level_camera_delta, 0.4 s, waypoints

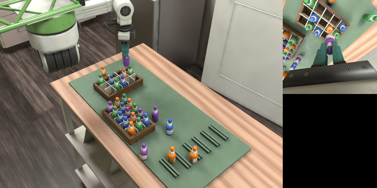R -73 782 1152, 0 100 -1, 6 1 100, 18. Base. Camera 992, 0 67 74, 100 0 0

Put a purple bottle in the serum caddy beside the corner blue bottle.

R461516531501503500482 B500500501
